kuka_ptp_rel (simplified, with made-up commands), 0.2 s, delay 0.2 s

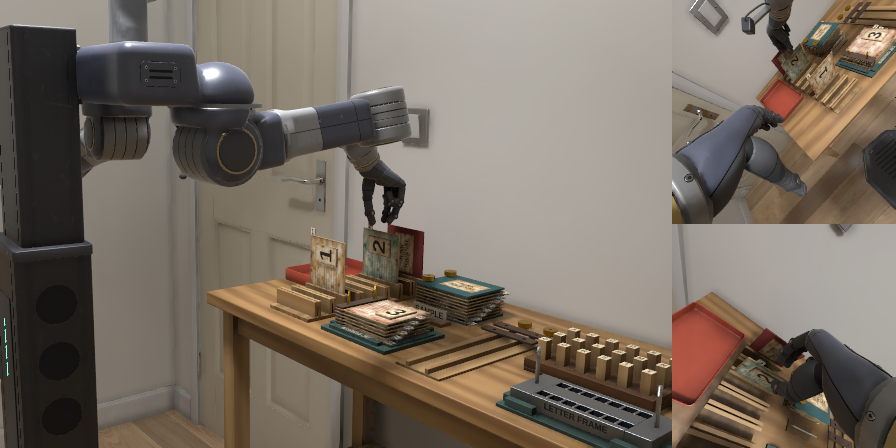R joints -4 98 -100 58 69 -67 65, 622 84 170, 0 0 -100, 100 7 0, 27, tips 16 26 125, 24 68 126, 6 68 125, -10 40 66, -21 39 59. L joints 88 79 -46 131 98 -103 27, 307 277 259, -12 0 -99, -96 24 12, 96, tips 15 12 123, 21 -106 124, 4 -106 125, -13 -107 122, -28 -104 102. Torso joints 568. Base. Camera -396 -1170 443, 57 80 -18, 81 -58 2

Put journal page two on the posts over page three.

R: PTP_REL {A1 -0.18, A2 -0.35, A3 -1.57, A4 0.19, A5 0.06, A6 1.19, A7 1.11}
R: GRIP(15.9)
R: SET_thumb({thumb_x 0.9, thumb_y 4.8, thumb_z -1.5})
R: SET_index({index_x 0.0, index_y -2.4, index_z -1.0})
R: SET_middle({middle_x 0.0, middle_y -2.7, middle_z -1.0})
R: SET_ring({ring_x 0.0, ring_y 0.8, ring_z -1.4})
R: SET_little({little_x -0.2, little_y 0.0, little_z -1.0})
L: PTP_REL {A1 0.07, A2 -0.04, A3 0.04, A4 0.06, A5 0.04, A6 -0.01, A7 -0.02}
